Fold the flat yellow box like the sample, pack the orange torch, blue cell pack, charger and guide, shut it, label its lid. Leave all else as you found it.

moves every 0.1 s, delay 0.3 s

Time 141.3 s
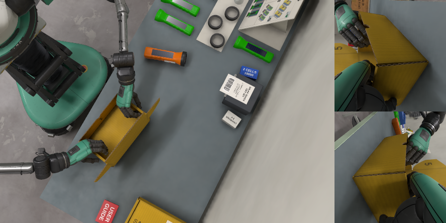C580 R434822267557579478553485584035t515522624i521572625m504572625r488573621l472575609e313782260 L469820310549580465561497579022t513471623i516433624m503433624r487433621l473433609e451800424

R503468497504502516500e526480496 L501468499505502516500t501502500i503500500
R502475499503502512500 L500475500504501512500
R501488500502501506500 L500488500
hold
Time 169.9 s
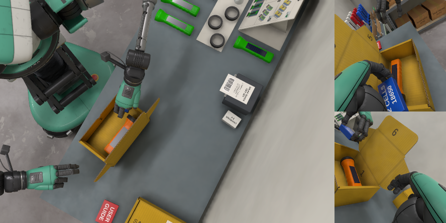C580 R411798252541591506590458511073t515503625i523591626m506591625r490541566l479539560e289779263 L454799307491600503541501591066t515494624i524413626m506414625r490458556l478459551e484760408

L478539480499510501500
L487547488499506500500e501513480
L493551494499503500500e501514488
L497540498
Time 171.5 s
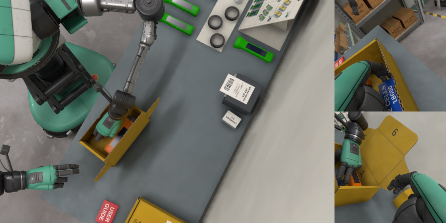C580 R411798252541591506590458511073t515503625i523591626m506591625r490541566l479539560e289780263 L440829294491600505560502580081t515502624i524406626m506406625r490460558l478460553e486768388

L500496500r500500502
L500490500r500500502l500500502
L501477501r500500502
L502461503500499500500r500500502l501500502
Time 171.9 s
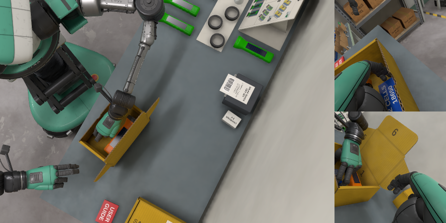C580 R411798252541591506590458511073t515503625i523591626m506591625r490541566l479539560e289780262 L440829294491600505560501580083t515502624i524404626m506404625r490460563l478461557e486768388

L507453508500497499500e499482515
L513456514500494499500r500500501e498482521
L522466523501490499500t500498500m500501500
L530477531501486499500t500493501i500502500m500503500r500500499l500500499
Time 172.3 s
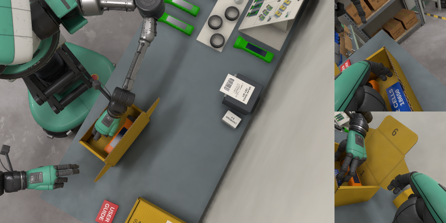C580 R411798252541591506590458511073t515503625i523591626m506591625r490541566l479539560e289780263 L441816296492600504559502581083t515502624i524404626m506404625r490460565l479461559e486764391

L537485537500482498500t500499500i500499500m500501500r500500501l500500501
L540489541500481497500t500495500i500502500m500503500r500500499l500500499
L542491543501480497500t500503500i500501500m500499500r500500501l500500501
L542492543501480498500t500502500i500501500
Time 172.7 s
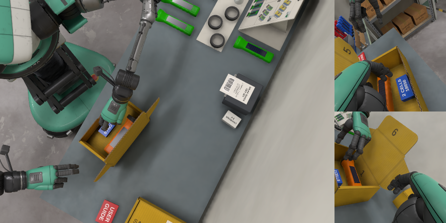C580 R411798252541591506590458511073t515503625i523591626m506591625r490541566l479539560e289779263 L452805306493600503543501590077t515498625i524405626m506406625r490460565l479461559e484762408

L543493542501480498500
L544494539501481497500
L546495534501481497500
L547497526501482497500
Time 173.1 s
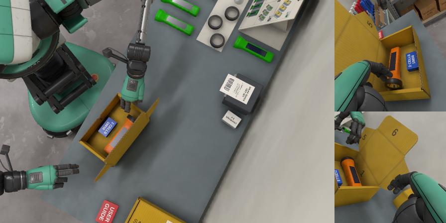C580 R411798252541591506590458511073t515503625i523591626m506591625r490541566l479539560e289779263 L469802323495600501517500599079t515500625i524406626m506406625r490460566l479461560e478767428

L550500516501483498500
L553504507501485498500
L555507498501485498500
L556508491500486497500
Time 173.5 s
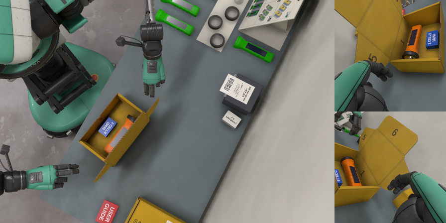C580 R411798252541591506590458511073t515503625i523591626m506591625r490541566l479539560e289779263 L488801334498600501492499600080t515500625i524406626m506405625r490460566l479461560e473771437

L556509485500485497500
L555510480500485497500e516490471
L553510475500484497500e517488466
L552509471500483497500e517486461
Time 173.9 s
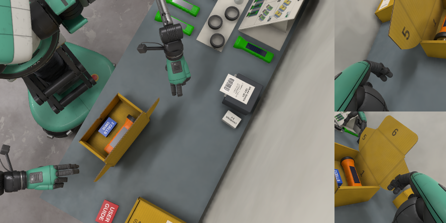C580 R411798252541591506590458511073t515503625i523591626m506591625r490541566l479539560e289779263 L513805330500600502469499595080t515500625i524406626m506405625r490460566l479461560e476769431

L550511467500481497500
L550510464500481496500
L549509463500481496500
L548509464500481496500
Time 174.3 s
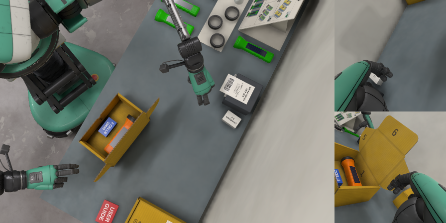C580 R411798252541591506590458511073t515503625i523591626m506591625r490541566l479539560e289780263 L531808321502600503450499587080t515500625i524406626m506405625r490460566l479461560e483765416

L546509464500481496500
L543509466500482496500
L537508470500485497500
L523505481499491497500
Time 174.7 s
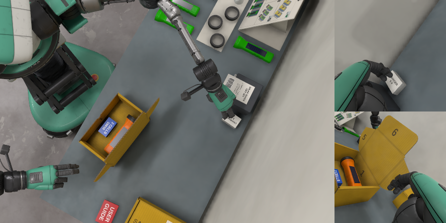C580 R411798252541591506590458511073t515503625i523591626m506591625r490541566l479539560e289780263 L551812307505600504429500571080t515500625i524406626m506405625r490460566l479461560e486763393

L508502491499496498500
L501499498
hold
hold
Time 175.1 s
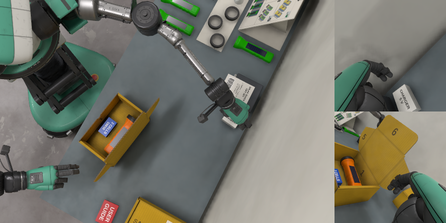C580 R411798252541591506590458511073t515503625i523591626m506591625r490541566l479539560e289780263 L561814299507600505420503560080t515500625i524406626m506405625r490460566l479461560e483766375

L500506499e500499499
L501515501
L502521501
L503523502
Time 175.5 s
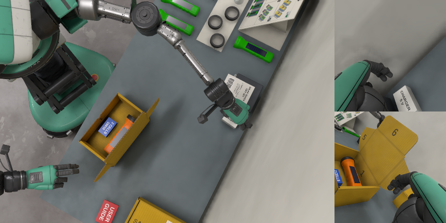C580 R411798252541591506590458511073t515503625i523591626m506591625r490541566l479539560e289780263 L561816299507600505420503559080t515500625i524406626m506405625r490460566l479461560e483766375

L502524501500500499500
L501524501t500501500i500499500
L500520500t500496500i500505500m500506500
L500512500t500490500i500511500m500512500
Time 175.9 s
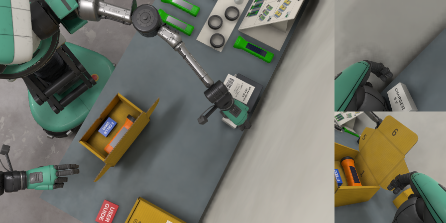C580 R411798252541591506590458511073t515503625i523591626m506591625r490541566l479539560e289780263 L562824299507600505420503559080t515500625i524406626m506405625r490460566l479461560e483769374

L499505499m500512500
Lt500491500i500510500m500512500
Lt500491500i500511500m500507500
Lt500500499i500499500m500501500
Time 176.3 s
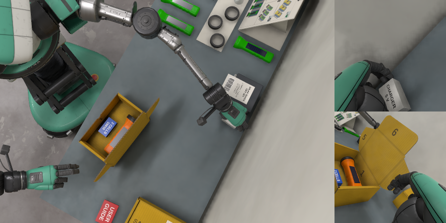C580 R411798252541591506590458511073t515503625i523591626m506591625r490541566l479539560e289780263 L562830299508600504420504559061t515492625i524416626m506417625r490460566l479461560e483772374

Lt500495500i499499500m500501499r500500498l500500498
Lt501489500i499501500m500503499r500500497l501500497
Li499504499m500504499
Lt500489499i500507499m500507499r500500497l501499497
